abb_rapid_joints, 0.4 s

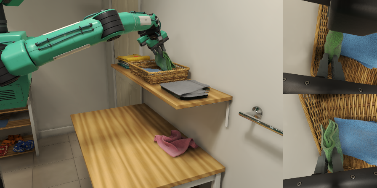R joints 109 6 -107 55 100 -60 -44, 831 23 480, 49 22 -85, -87 0 -50, 10. L joints 95 21 -77 65 74 -78 -48, 829 110 484, 49 -14 -86, -87 0 -49, 9. Torso joints 720. Base. Camera 228 -1192 679, 34 89 -30, 93 -37 -2
T_ROB_R: MoveAbsJ [109.1,6.2,-106.8,54.7,100.5,-59.5,-43.9], vmax, fine, tool0;
T_ROB_R: g_MoveTo 10.3;
T_ROB_L: MoveAbsJ [95.3,20.7,-77.2,64.5,74.0,-77.9,-48.3], vmax, fine, tool0;
T_ROB_L: g_MoveTo 8.5;
Set_torso [719.7];
Set_base [0.0,0.0,0.0];

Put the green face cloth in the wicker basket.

T_ROB_R: MoveAbsJ [109.5,9.1,-107.5,62.6,98.6,-58.7,-38.6], vmax, fine, tool0;
T_ROB_R: g_MoveTo 5.7;
T_ROB_L: MoveAbsJ [93.9,23.4,-77.2,71.0,73.9,-79.5,-44.6], vmax, fine, tool0;
T_ROB_L: g_MoveTo 4.3;
Set_base [0.1,0.2,0.0];
